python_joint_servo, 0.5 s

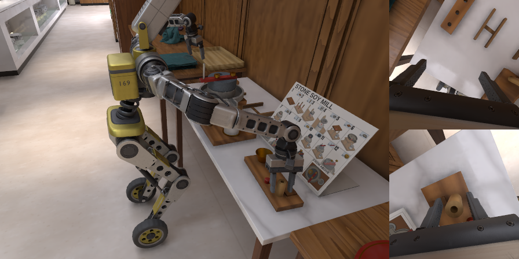R joints 103 78 -123 67 -95 74 97, 380 -641 53, -7 -25 -97, -96 26 0, 50. L joints 135 69 -115 123 -82 92 70, 385 301 252, 24 9 -97, 34 -94 0, 110. Torso joints 317. Base. Camera -108 -1144 697, 27 80 -54, 95 -31 1
right.servo_j([1.801, 1.359, -2.149, 1.177, -1.653, 1.289, 1.692])
right.gripper.move(0.050)
left.servo_j([2.364, 1.207, -2.012, 2.140, -1.427, 1.603, 1.224])
left.gripper.move(0.110)
torso.move(0.317)
base.move(0.000, 0.000, 0.000)

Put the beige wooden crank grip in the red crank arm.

right.servo_j([1.815, 1.365, -2.141, 1.184, -1.662, 1.309, 1.690])
right.gripper.move(0.000)
